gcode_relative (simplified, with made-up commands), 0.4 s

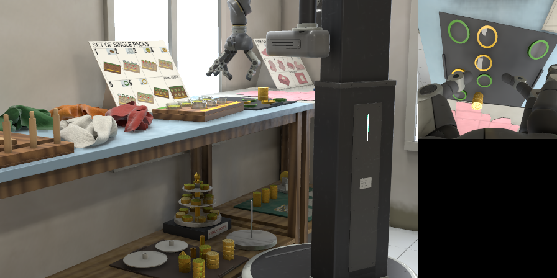R 559 29 118, -1 0 -100, 83 56 0, 61, tips 0 -43 168, 30 124 157, 0 41 170, -30 124 158. Base. Camera -1517 1248 277, 87 -45 -17, -46 -89 -1

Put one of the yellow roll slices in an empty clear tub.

G91 G1 X38.3 Y-89.1 Z-0.6 A0.0 B-0.1 C-0.8 S60.6
